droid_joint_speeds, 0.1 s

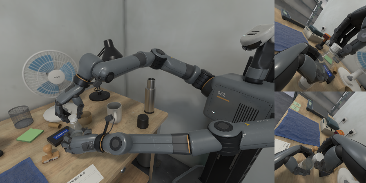R joints 107 56 -102 64 100 -55 32, 774 -261 1066, -1 -1 -100, 100 0 -1, 23, tips 16 24 123, 25 64 125, 6 63 125, -14 58 121. L joints 84 -9 -83 16 47 2 125, 775 -263 982, 16 -95 -28, -99 -17 0, 41, tips 16 -14 123, 26 -70 124, 6 -74 124, -15 -73 121. Torso joints 566. Camera 751 221 1377, -44 -79 -43, -88 48 2

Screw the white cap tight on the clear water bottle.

[0.17, -0.38, -0.34, -0.12, -0.46, -0.68, 1.89, 0.92, 0.000, 0.000, 0.000, 0.000, 0.000, 0.000, 0.000, 0.000, 0.000, 0.000, 0.000, 0.000, -0.03, 0.01, 0.05, 0.00, -0.27, 0.02, 0.21, 0.72, 0.000, 0.000, 0.000, 0.000, 0.000, 0.000, 0.000, 0.000, 0.000, 0.000, 0.000, 0.000, 0.000]
